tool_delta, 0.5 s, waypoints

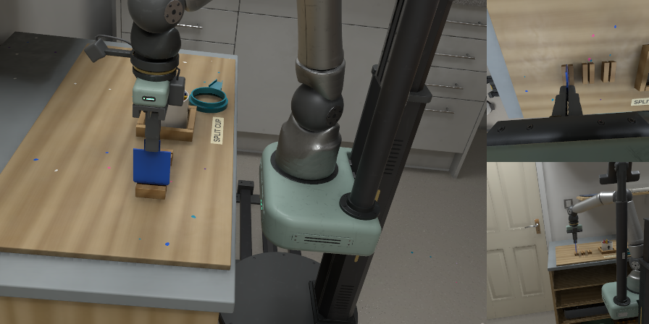R -94 452 711, 0 100 0, -1 0 100, 2. Camera 569, 6 55 83, 99 -12 0

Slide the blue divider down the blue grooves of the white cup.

R500545418500500500498
